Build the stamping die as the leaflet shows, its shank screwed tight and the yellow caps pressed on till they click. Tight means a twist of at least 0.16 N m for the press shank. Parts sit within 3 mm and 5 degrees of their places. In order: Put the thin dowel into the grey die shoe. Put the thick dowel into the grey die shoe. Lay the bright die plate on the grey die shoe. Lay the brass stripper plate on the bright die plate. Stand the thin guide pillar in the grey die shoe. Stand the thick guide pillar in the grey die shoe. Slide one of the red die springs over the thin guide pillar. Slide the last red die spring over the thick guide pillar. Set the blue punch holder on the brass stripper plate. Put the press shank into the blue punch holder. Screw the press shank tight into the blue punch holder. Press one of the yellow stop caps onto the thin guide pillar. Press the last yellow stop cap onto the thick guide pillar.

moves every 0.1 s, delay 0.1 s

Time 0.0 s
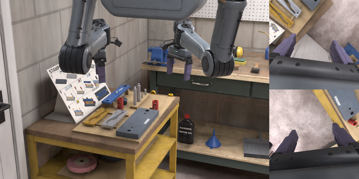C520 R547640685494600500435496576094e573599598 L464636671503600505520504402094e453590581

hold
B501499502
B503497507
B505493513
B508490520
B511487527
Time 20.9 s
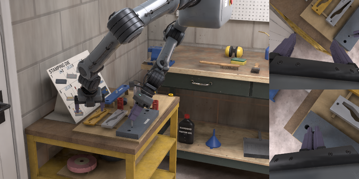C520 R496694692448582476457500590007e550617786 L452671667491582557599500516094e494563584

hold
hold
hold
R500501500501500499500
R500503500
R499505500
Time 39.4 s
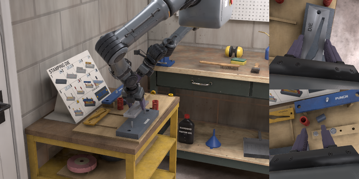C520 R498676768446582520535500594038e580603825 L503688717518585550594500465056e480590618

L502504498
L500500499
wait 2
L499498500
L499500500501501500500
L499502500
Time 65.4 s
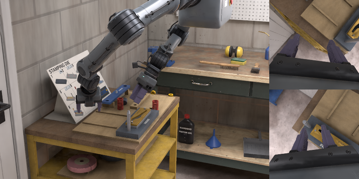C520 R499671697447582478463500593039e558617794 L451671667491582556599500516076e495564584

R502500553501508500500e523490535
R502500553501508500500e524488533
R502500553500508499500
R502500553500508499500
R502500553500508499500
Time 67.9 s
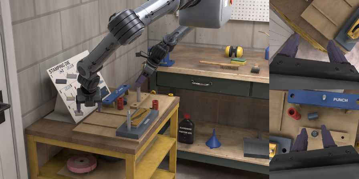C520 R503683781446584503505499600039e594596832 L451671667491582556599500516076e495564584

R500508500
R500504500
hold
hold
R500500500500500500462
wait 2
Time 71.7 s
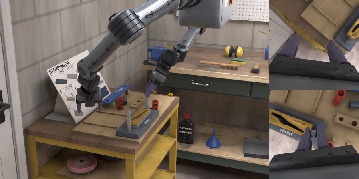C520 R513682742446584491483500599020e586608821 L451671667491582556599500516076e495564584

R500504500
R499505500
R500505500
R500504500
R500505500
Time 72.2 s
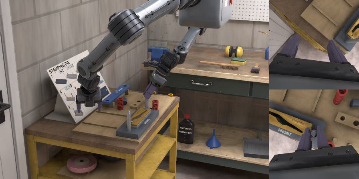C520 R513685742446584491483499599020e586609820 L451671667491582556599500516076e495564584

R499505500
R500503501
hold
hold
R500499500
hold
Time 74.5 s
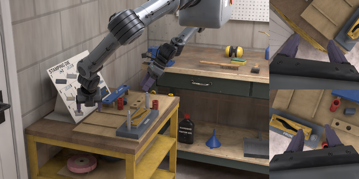C520 R508673744445583491482499598057e586606823 L451671667491582557599500516076e495564584

R458517526499498502500
R459522525499498502500
R463525522500499502500
R468525520500499502500
R475521515
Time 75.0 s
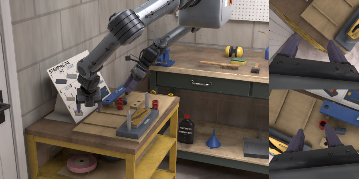C520 R487683758443581489480499598057e579606822 L451671667491582556599500517076e495564584

R484517511
R492510505
R497504502
hold
hold
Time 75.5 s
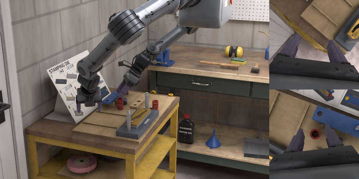C520 R478690763442580488479499598057e575607820 L451671667491582556599500516076e495564584

R501505500
R501512500
R501517499
R501518499
R501515500
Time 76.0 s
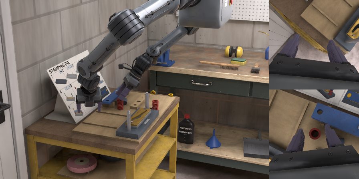C520 R479694763442580488479499598057e574609818 L451671667491582556599500516076e495564584

R501510500
R500505501499500500500
hold
hold
hold
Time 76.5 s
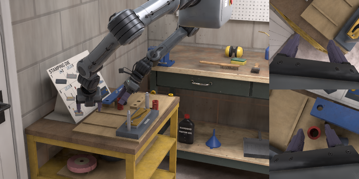C520 R479699763442580487479500598057e574610816 L451671667491582556599500516076e495564584

R500500500500500500460
R500500500500500500460
R500500500500500500460
hold
R500500500500500500460
R500500500500500500467
R500499500
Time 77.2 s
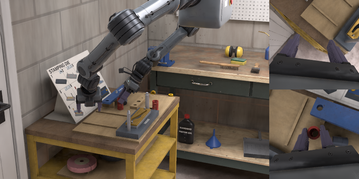C520 R479699763442580487479500598033e574610816 L451671667491582556599500516076e495564584

R500492500
R500484498
R501478488500498500500
R504475474500497500500
R505474462500496500500
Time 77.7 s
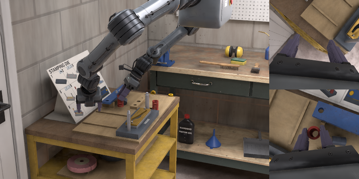C520 R479694761442580487478500598033e574608818 L451671667491582557599500516076e495564584

R507475455500494500500
R507477452500494500500
R507478452500494500500
R508479451500494500500e490510482
R508479451500494500500e489511479
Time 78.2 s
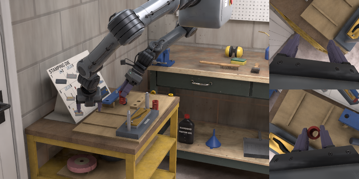C520 R483680737444580481468500595033e570611813 L451671667491582556599500516076e495564584

R508479451500494500500e487510478
R507478452500494500500e486509476
R507478452500494500500
R508479451500494500500
R508481451500494500500
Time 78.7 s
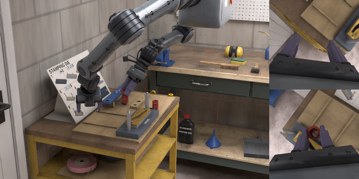C520 R488669710446581475458500591033e563616801 L451671667491582557599500516076e495564584

R508484451500493500500
R507494457500495500500
R505503465500497500500
R503509477499498500500
R502510487499498500500e497501492
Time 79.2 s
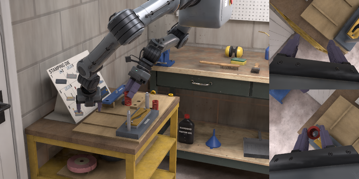C520 R491663688449581471450499586033e555619785 L451671667491582556599500516076e495564584

R502507495
hold
hold
hold
R499500501
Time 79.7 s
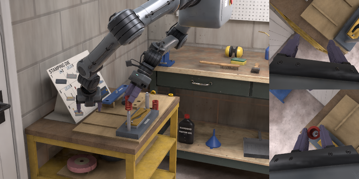C520 R492666683449580469448500585033e554619783 L451671667491582556599500516076e495564584

R499502501
R499508501
R500515501
R500522500
R500526500
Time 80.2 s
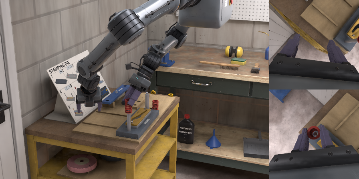C520 R492671683449580469448500585033e553618784 L451671667491582556599500516076e495564584

R500530500
R500532501
R500529501
R501524500
R501517500
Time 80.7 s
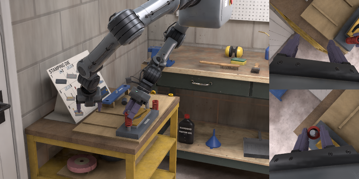C520 R492688683449580469448500585033e551618782 L451671667491582556599500516076e495564584

R500511500
R500508500
R500505500
hold
R500500500
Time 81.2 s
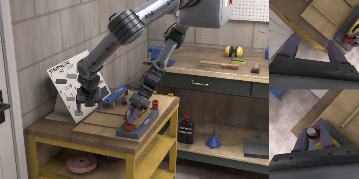C520 R492693683449580469448500585033e551618780 L451671667491582556599500516076e495564584

hold
hold
R500500500500500500524
hold
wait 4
R503498502e504502502
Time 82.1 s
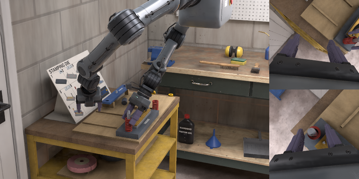C520 R492693683449580469448500585057e551618780 L451671667491582556599500516076e495564584

R507494504
R513490507
R517487510
R519486517500501500500
R519488527501503499500
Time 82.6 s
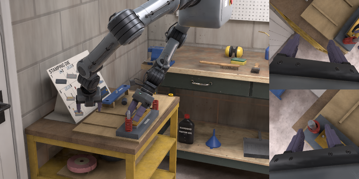C520 R496690685449580469448500585057e554618785 L451671667491582557599500516076e495564584

R522492536501505499500
R527496540500506499500
R533500542500507499500e519490535
R534502543501507499500
R535503542501507498500
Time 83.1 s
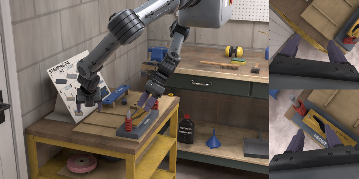C520 R511685705448581474456500590057e561614803 L451671667491582557599500516076e495564584

R534503542501507499500
R535503542501507499500
R534502543501506499500
R527502545501507499500
R516503549501508498500
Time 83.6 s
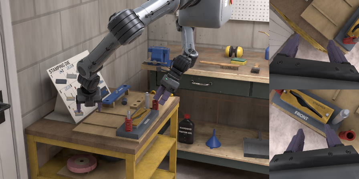C520 R530686729448583482468500595057e570606819 L451671667491582557599500516076e495564584

R499503547501508498500
R481502539500507499500
R475504528500506499500
R481507520
R490507512
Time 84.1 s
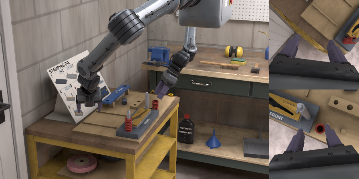C520 R527687751448585490481500598057e578596830 L451671667491582557599500516076e495564584

R496504505500501500500
hold
hold
hold
R500506499
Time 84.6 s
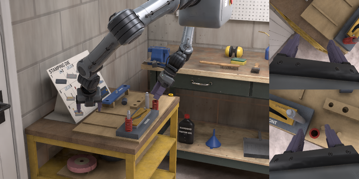C520 R525689754448585491483500598057e578595831 L451671667491582556599500516076e495564584

R500512497
R500518497
R501520500
R500517501
R500511500
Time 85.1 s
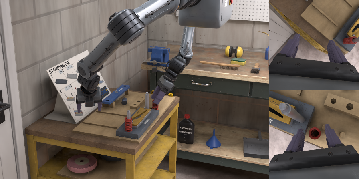C520 R525697754448585491482500598057e577599828 L451671667491582556599500516076e495564584

R500505500
hold
R500500500
hold
R500500500501499500460
R500500500501499500460
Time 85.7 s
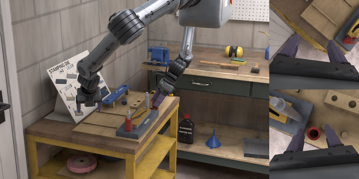C520 R525700754448585491483500598057e577600827 L451671667491582556599500516076e495564584

R500500500500500500460
R500500500499500500460
R500500500500500500465
hold
R500499499
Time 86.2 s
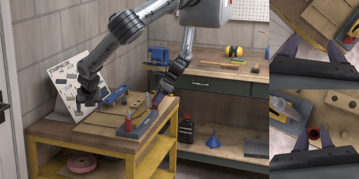C520 R525700754448585491482499598033e576600827 L451671667491582557599500516076e495564584

R500492499
R500483500
R500473501
R500465500500499500500
R499457499
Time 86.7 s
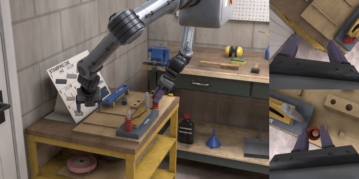C520 R525693754448585491482499598032e577597829 L451671667491582557599500516076e495564584

R498452499500498500500e504478516
R498450498500498500500e503477516
R496452496500498500500
R489461487500498500500
R482472479500498500500
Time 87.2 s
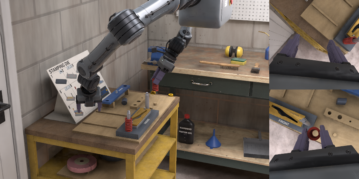C520 R524667752448585489478499598032e580586837 L451671667491582557599500516076e495564584

R479490477500498500500
R481508480500498500500
R486516485
R492515491
R497510497
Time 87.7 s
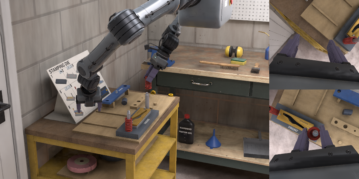C520 R514664742449585488475499597032e570592831 L451671667491582556599500516076e495564584

hold
hold
R500500501499500500500
R500502502
R500508502
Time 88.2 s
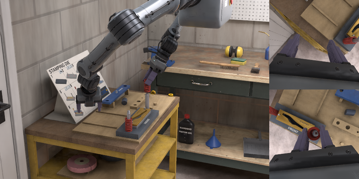C520 R514667741449585487475500597032e569593831 L451671667491582556599500516076e495564584

R500515501
R500522500
R500526500
R500530500
R500532500
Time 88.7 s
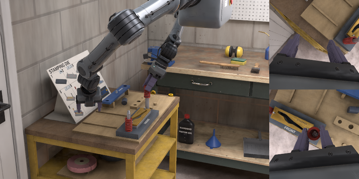C520 R514676742449585487475500597032e567594829 L451671667491582556599500516076e495564584

R501529499
R501524500
R500517500
R500512500
R500508500
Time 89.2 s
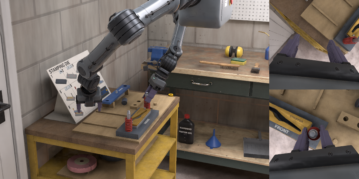C520 R514690742449585487475500597032e565599824 L451671667491582556599500516076e495564584

R500505500
hold
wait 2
R500500501500500500538 L500500500500500500494
hold
R500500500
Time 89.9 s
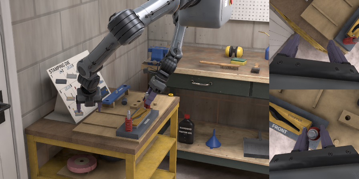C520 R514693742449585487475500597032e565600823 L451671667491582556599500516076e495564584

hold
hold
hold
hold
hold
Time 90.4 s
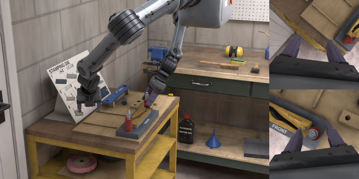C520 R514693742449585487475500597071e565600823 L451671667491582556599500516070e495564584

R503498501 L501501505
R509493503 L502502514500502500500
R516488505 L503505526500504500500
R522485506 L504507536500505500500
R523484510500497500500 L505507543499506500500
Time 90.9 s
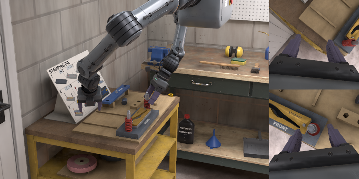C520 R517690743449585487475500597070e567599825 L452672673492582557599500514070e492567587

R520486517500493500500 L506508546499507501500
R512490527500490500500 L505508549500507501500
R506497535499487500500e526470525 L506509548500507500500
R495501540499485500500e523469522 L506508548499508500500
R484503542500484500500e510470517 L507508548499508500500
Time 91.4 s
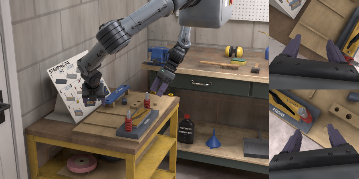C520 R526684752451585481464500593070e577587836 L454676695498582557600500502070e482577602

R475503542500485500500e499474512 L505508548500507500500
R473503540499486500500e494478508 L505509547499507500500
R473502540499486500500 L506508547499507500500
R472502541500485500500 L506508548500507501500
R472503540500485500500 L506509547500507501500
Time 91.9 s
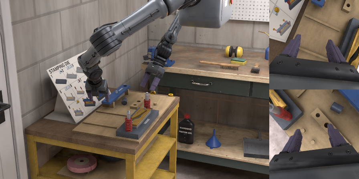C520 R514686777458584465437501578070e578574843 L458681725508583555599500486070e474585625

R472502539500486500500 L506508547499507500500
R472502540500486500500 L506508548499507500500
R473502541500486500500 L506508548499508500500
R473503541500486500500 L507509544499507500500
R473504540500485500500 L505508541500506501500
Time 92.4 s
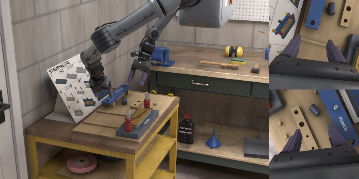C520 R498687799469584455418501557070e568570841 L461686751515584553596500472070e473590654

R475504537500486500500 L504509533500505501500
R478505534500488500500 L503508525
R482505529500492500500 L502506515
R487507522500495500500 L501503506500500500500
R492506514
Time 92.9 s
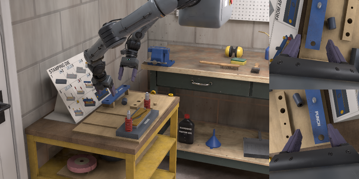C520 R485689819480584449407501537070e550574833 L463690768518584551594501466070e478591675

R497503506
R500501502501500500500
hold
hold
R501506499 L501507500
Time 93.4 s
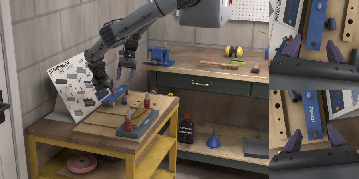C520 R483691822482584449406501535070e547576829 L463690768518584551594501466070e478591675

R502513498501500501500 L502514500499501499500
R502519498 L503519500
R500520500 L500520501
R499517499 L500517500
R500512499 L500512500
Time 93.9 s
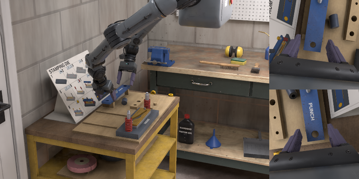C520 R484698822481584449406500535070e546582825 L464698768520584551594499465070e483594682

R500506501
hold
L499500500
hold
hold
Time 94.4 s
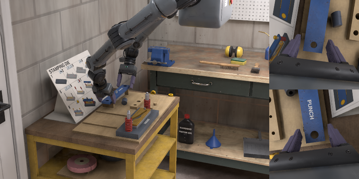C520 R484701822481584449406499535070e545586822 L463701768520584551594499465070e486595686

R500500500500500500460 L500500500500500500460
R500500500500500500460 L500500500500500500460
R500500500500500500460 L500500500500500500460
hold
L500500500500500500460
R500500500500500500460 L500500500500500500490
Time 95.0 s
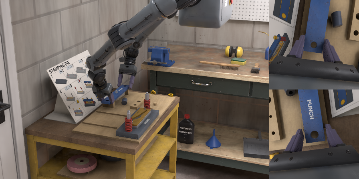C520 R484701822481584449406499535054e545586822 L463701768520584551594499465050e486595686

R500500500500500500460 L500500500500500500490
R500500500500500500490 L500500500500500500490
R500499500500500500490 L500499500
R500494500500500500490 L500494500
R500487500 L500487500
R498477502 L498477502
